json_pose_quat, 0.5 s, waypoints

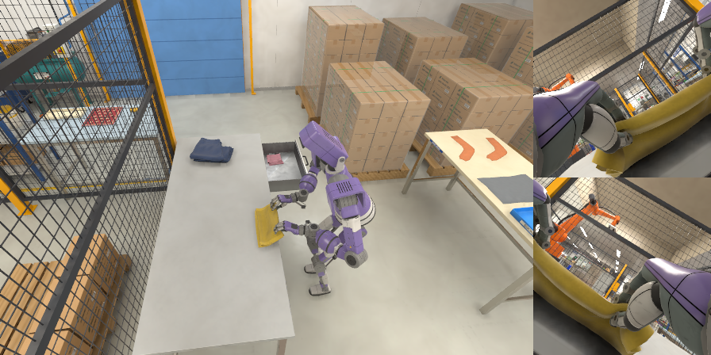R 390 -89 874, 77 17 -61, 60 13 79, 5, tips 15 30 126, 26 49 125, 5 51 126, -12 48 122. L 387 88 874, 77 -15 -62, -60 12 -79, 6, tips 16 -37 124, 22 -57 125, 4 -58 125, -12 -53 122. Base. Camera 565 1112 2262, -8 -73 -68, -99 10 1
{"right": {"position": [0.390, -0.089, 0.874], "rotation": [0.275, 0.564, 0.699, 0.342], "gripper": 0.005, "thumb": [0.015, 0.030, 0.126], "index": [0.026, 0.049, 0.125], "middle": [0.005, 0.051, 0.126], "ring": [-0.012, 0.048, 0.122]}, "left": {"position": [0.387, 0.088, 0.874], "rotation": [0.279, -0.572, 0.693, -0.338], "gripper": 0.006, "thumb": [0.016, -0.037, 0.124], "index": [0.022, -0.057, 0.125], "middle": [0.004, -0.058, 0.125], "ring": [-0.012, -0.053, 0.122]}, "base": [0.000, 0.000, 0.000]}

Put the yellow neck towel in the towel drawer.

{"right": {"position": [0.453, -0.088, 0.982], "rotation": [0.151, 0.661, 0.716, 0.166], "gripper": 0.000, "thumb": [0.017, 0.060, 0.116], "index": [0.019, 0.037, 0.120], "middle": [0.005, 0.044, 0.122], "ring": [-0.013, 0.047, 0.122]}, "left": {"position": [0.451, 0.088, 0.982], "rotation": [0.152, -0.669, 0.709, -0.162], "gripper": 0.000, "thumb": [0.017, -0.057, 0.116], "index": [0.020, -0.046, 0.121], "middle": [0.004, -0.052, 0.123], "ring": [-0.012, -0.052, 0.122]}}
